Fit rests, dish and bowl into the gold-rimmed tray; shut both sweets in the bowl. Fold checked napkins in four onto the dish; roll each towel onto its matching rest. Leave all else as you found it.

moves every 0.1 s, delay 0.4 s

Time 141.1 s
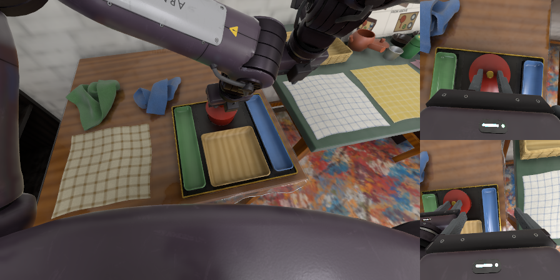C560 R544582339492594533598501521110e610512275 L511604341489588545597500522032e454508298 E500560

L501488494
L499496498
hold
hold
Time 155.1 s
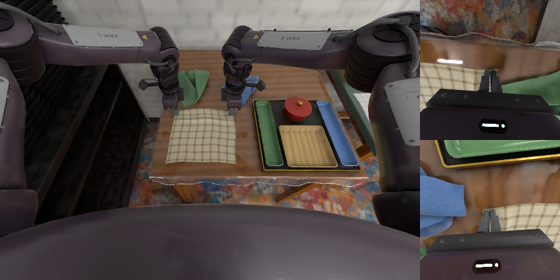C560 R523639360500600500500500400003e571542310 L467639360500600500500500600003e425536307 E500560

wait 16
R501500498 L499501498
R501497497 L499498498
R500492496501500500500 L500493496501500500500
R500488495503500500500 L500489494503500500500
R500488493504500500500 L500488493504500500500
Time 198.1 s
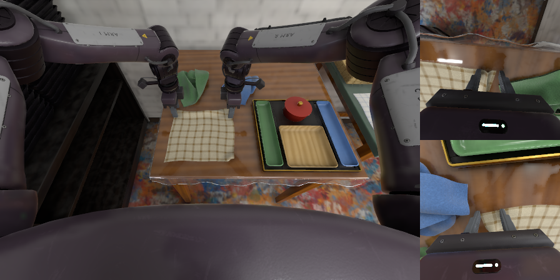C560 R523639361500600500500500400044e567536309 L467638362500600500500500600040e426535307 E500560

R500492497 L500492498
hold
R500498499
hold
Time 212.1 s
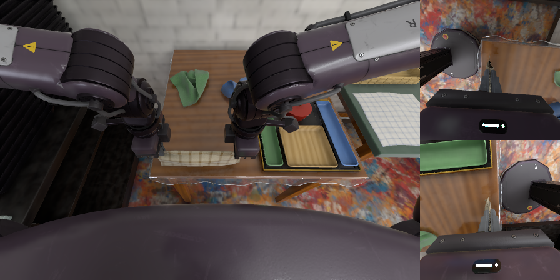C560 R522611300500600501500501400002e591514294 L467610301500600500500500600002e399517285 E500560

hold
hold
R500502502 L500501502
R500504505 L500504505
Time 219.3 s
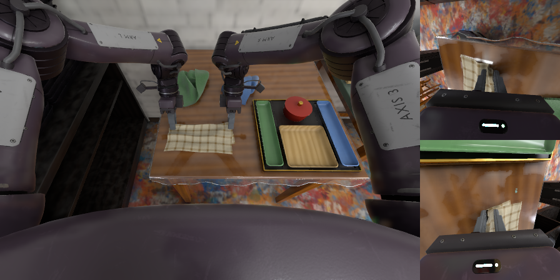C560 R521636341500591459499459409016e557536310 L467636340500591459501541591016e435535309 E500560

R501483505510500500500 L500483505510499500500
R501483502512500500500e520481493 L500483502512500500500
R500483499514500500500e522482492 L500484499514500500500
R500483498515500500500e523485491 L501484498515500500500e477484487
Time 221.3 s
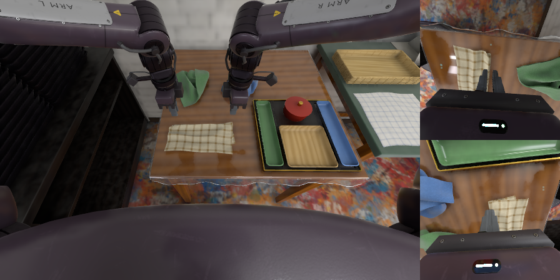C560 R522620344497600500499500400000e580521302 L472619344505600500500500600004e416522299 E500560

R504503492500499506500 L527502496501500493500
R504504490500499507500 L527502496500500493500
R504508486500500509500 L526503496500500493500
R504512482500500512500 L525505496500500494500
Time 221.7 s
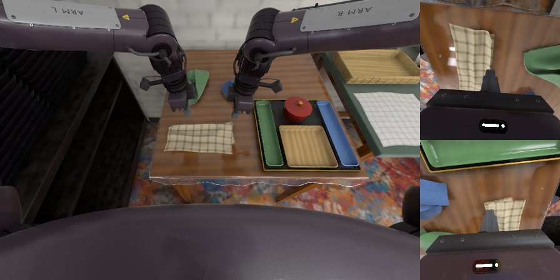C560 R524621341489599500499500400000e587522300 L484620343515599500500500600000e418524301 E500560

R502512483500500510500 L525508495500500494500
R500509487500500507500 L525509494500500494500
R497507490500500505500 L523511494500500494500e507510505
R497507491500500505500e507506496 L523511495500500494500
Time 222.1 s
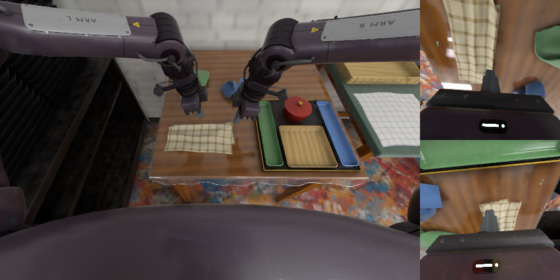C560 R525624337478598500500500400000e597526296 L496622342525597500500500600000e419528303 E500560

R498507491500500504500 L523510494500500494500
R499507492501500504500 L523511494501500494500
R497512492500500504500 L521514495501500495500
R495515492500500504500 L518516496500500496500
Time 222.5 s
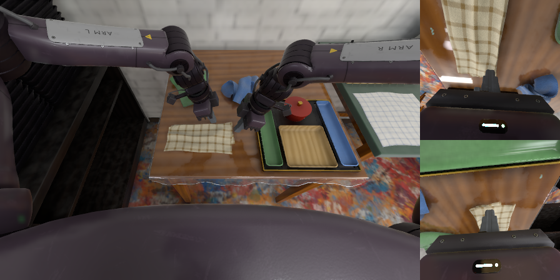C560 R525628331467594500500500400000e605532292 L507626340533594500500500600000e422533305 E500560

R496513495 L512515498
R497510498 L506511499
L502505500
R498501499
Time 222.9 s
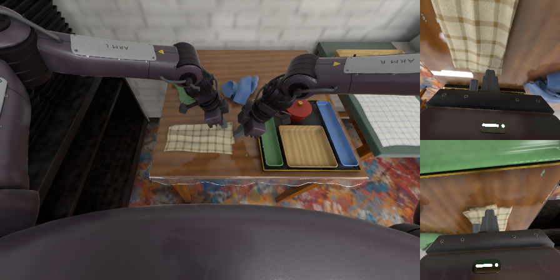C560 R524633328460592500500500400000e608535290 L517632338541591500500500600000e426539308 E500560

hold
R499499499
hold
hold
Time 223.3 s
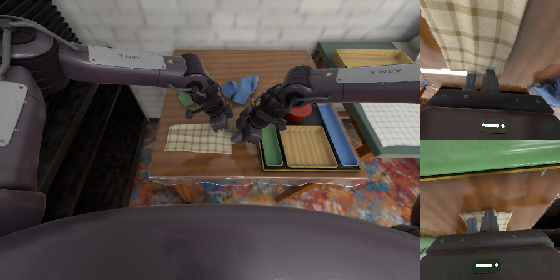C560 R523638327459591500500500400000e608538291 L521637338542591500500500600000e428543309 E500560

L499499499
L498499500
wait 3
R499500499500501501500
R498500498
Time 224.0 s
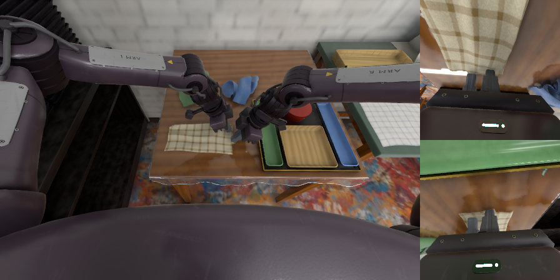C560 R523637327459591500500500400000e608538291 L520637338542591500500500600000e428543309 E500560

hold
hold
hold
R499500499
R499501499
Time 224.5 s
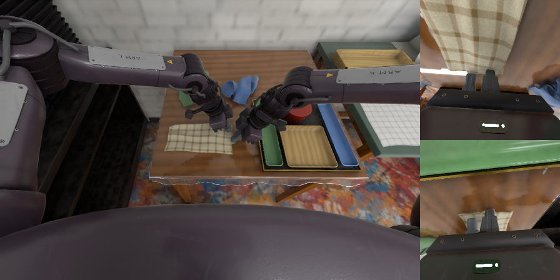C560 R523638327458591500499500400000e608538291 L520637338542591500500500600000e428543309 E500560

R499501500
R499501499
R499502499
R499502499
hold
R499502499
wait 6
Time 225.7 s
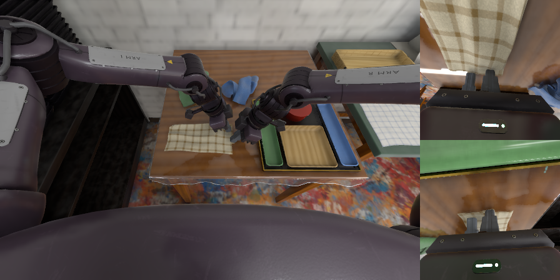C560 R522638327458591501499500400000e608539291 L520637338542591500500500600000e428543309 E500560

hold
L500500499
hold
L500501499
L500501499
L500501499
hold
R499503499 L500501499
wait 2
L499500500
R500502499
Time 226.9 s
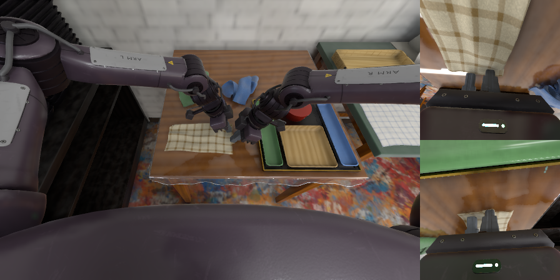C560 R522638327458591501499500400000e608539291 L521637338542591500500500600000e429543309 E500560

hold
L500501499
R499503499
hold
R500502498
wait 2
R500503499499500500500 L499500500
L499500501
R499503498500500500500 L500501502
L500501503
L499500504
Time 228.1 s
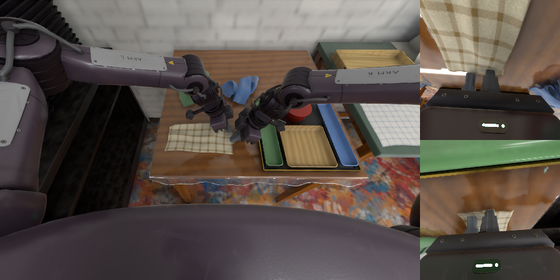C560 R522638327458591501499500400000e608539291 L521637338542591500500500600000e429543309 E500560

R500503499 L499500505
L499501505
L499501504
L499501504
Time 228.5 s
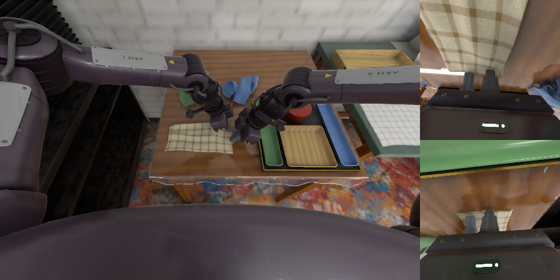C560 R522638327457590501499500400000e608539291 L521637339542591500500500600000e429544310 E500560

L499501505
L499501505
hold
L499501502
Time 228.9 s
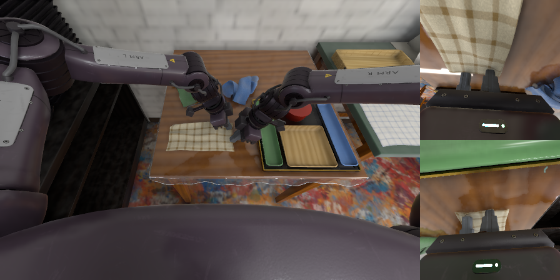C560 R522638327457590501499500400000e608539291 L521637341542591500501500600000e430544310 E500560

hold
hold
R500503498
hold
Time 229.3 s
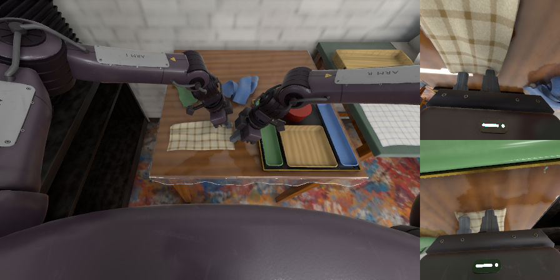C560 R522638327457590500499500400000e608539291 L521637343542591500500500600000e430544310 E500560

hold
L499501501
L498500503
L498500504
L498501504
L498501504
L497501505
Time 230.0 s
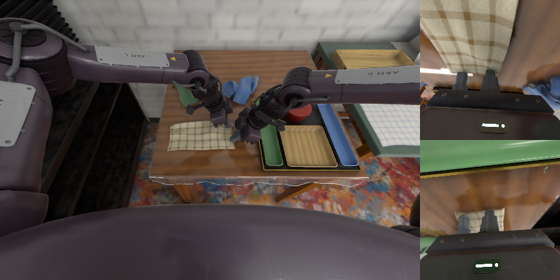C560 R522638327457590501499500400000e608539291 L521637344542591500500500600000e431544310 E500560

L498501504
L498502504
L498502504
L497502504
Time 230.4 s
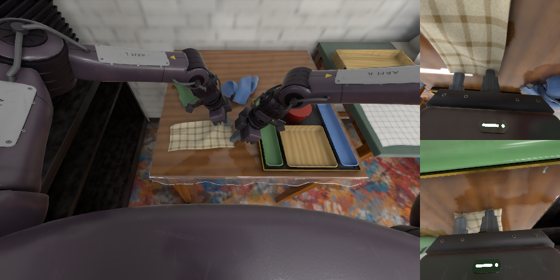C560 R522638327457590501499500400000e608539291 L520637346542591500500500600000e431544310 E500560

L498501503
L498501502
hold
hold
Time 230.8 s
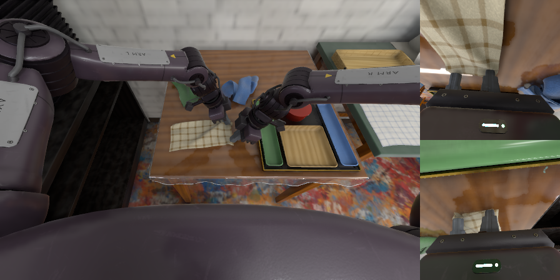C560 R522638327457590501499500400000e608539291 L520637347543590500500500600000e431544310 E500560

R502498498 L496496500
R504491498 L493490501
R506483500500500497500 L490483501500500501500
R508478501500500494500 L486480499500500503500
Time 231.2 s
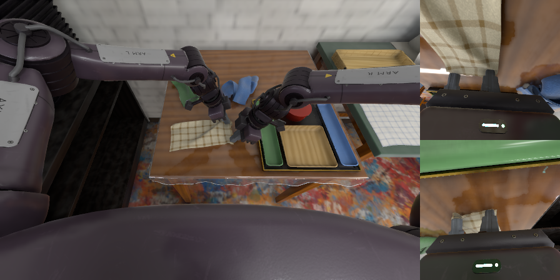C560 R522638327457590501499500400000e608539291 L519637348543591500500500600000e431544310 E500560

R507480502500500493500 L481483498500500505500
R505484503500500492500 L478487497500500507500
R504488503500500492500 L477488498500500508500
R504489502500500492500 L476488498500500508500
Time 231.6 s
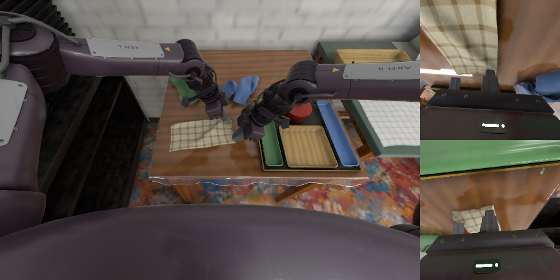C560 R525632327461592500499500400000e609535289 L515631348540591500500500600000e428540309 E500560

R504489501500500492500 L476488497500500508500e499484496
R503488502500500493500 L476488496500500508500e501484496
R503489502500500493500e485486506 L476488497500500508500e500486496
R504489502500500493500 L476488497500500508500e500487496
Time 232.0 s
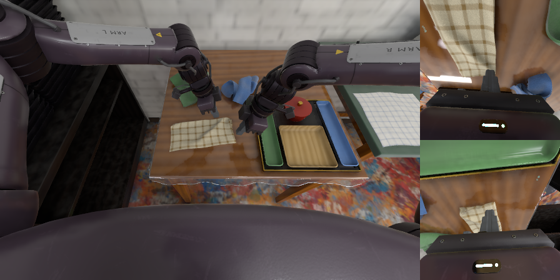C560 R527626328471596500499500400000e606531290 L507627348531595500500500600000e427535307 E500560

R504489502500500493500 L476489497500500508500
R503490502500500493500 L477489497500500508500
R502492502500500494500 L482491498500500506500
R502495500499499496500 L488494498500500504500
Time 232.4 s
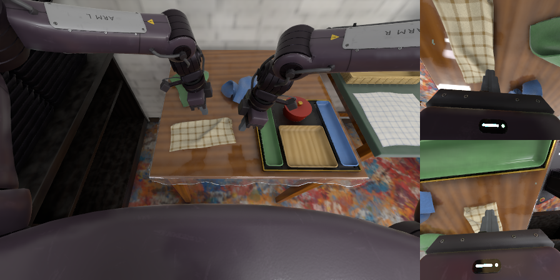C560 R529622329481598500499500400000e601526292 L496622347520598500500500600000e425529305 E500560

R501497499 L494497498
R500499499500500499500 L498498499500500501500
L500499499
hold
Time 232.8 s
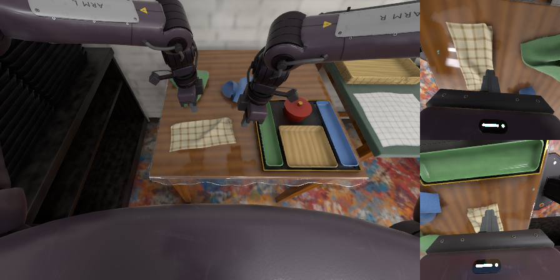C560 R530618331490600500499500400000e597521294 L488618346510599500500500600000e424523303 E500560

hold
hold
L500500499
hold
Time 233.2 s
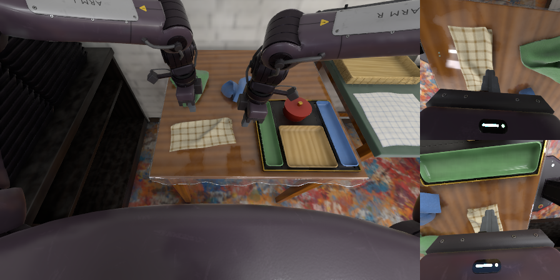C560 R531618331492600499500499400000e595520294 L487617346509600500500500600000e424523303 E500560

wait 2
R498499500501496500540 L497499499
R496499500501492500540 L495498499500500501500
R493500500501487499540 L492497499
R491500501501484499540 L490496500
R490500501502483499540 L488496500500500501500
R490500500502483499540 L489496500
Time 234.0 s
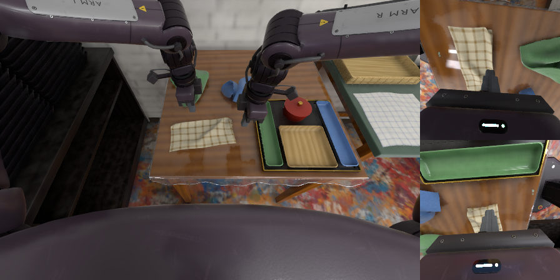C560 R530618331492600500504500400000e595520294 L486617346508600500500500600000e424523303 E500560

R491500500501483499500 L490496500500500501500
R491500500501483499500e484494504 L490496500
R491500501501483499500 L489496500500501501500
R491500500501483498500 L489495500501500502500
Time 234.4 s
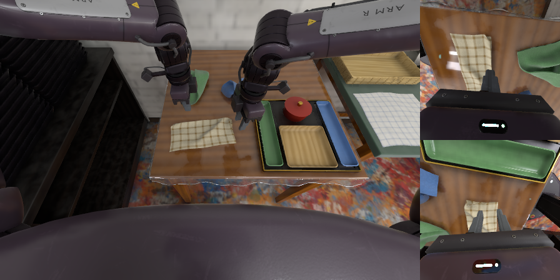C560 R526618331493600500527502404038e591519296 L482616346507600500500500600000e422522302 E500560

R491500500501483499500 L489496501e501495498
R491500501501483499500 L490496500500500501500
R491500501501483499500 L490496500
R491500500501483499500 L489496500500500501500
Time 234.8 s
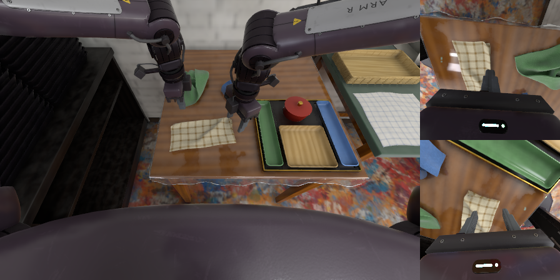C560 R522618332495600500551502414056e585516297 L477614347506600500501500600000e420521300 E500560

R492500500501483499500 L489496500500500502500
R492500501501483499500 L489496500
R491500501501483499500 L488495500500500501500
R490501500500483499500 L485494501500500501500
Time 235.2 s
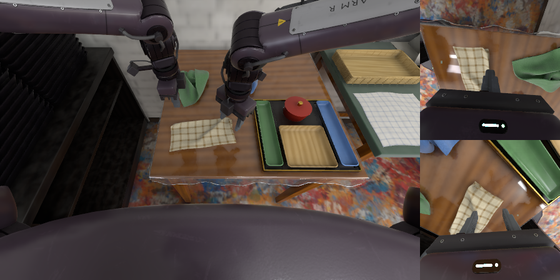C560 R518618333497600500572502431056e580515299 L473612347504600500500500600000e418519299 E500560

R488503500500483499500e482497503 L480493502500500502500
R487505501500483499500 L477494502
R484508501501483500500 L476494502500500501500
R481512501500483500500 L477495503
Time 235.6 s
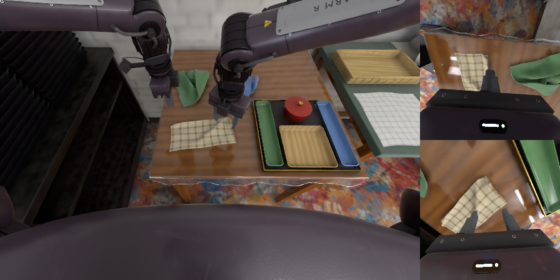C560 R514619333499600500588501452056e574514300 L468611348502600500501500600000e416518297 E500560

R480513501500483500500 L481495503
R479514501500483500500 L484497502
R479514501501483500500 L486497501
R480514501501484501500 L487496501
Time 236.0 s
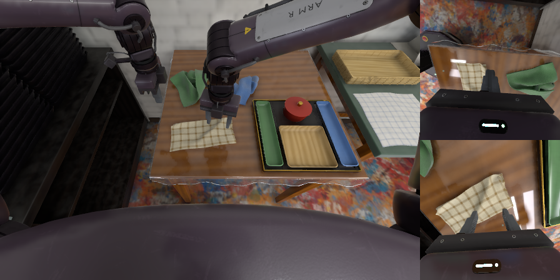C560 R508622334500600500597500477056e567514301 L458608349500600500501500600000e412517294 E500560

R485511500500487501500 L489496501
R490507500500491500500 L493498500
R495503500 L497499499e503498500
hold
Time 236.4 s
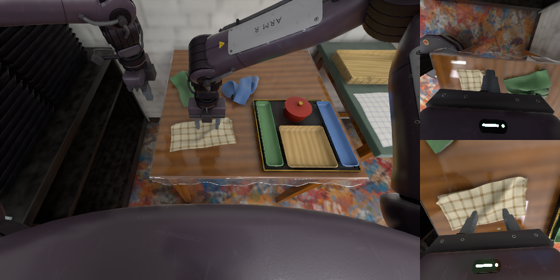C560 R498629335500600500600500503056e556517304 L450607350500600500501500600000e409517292 E500560

hold
hold
hold
hold
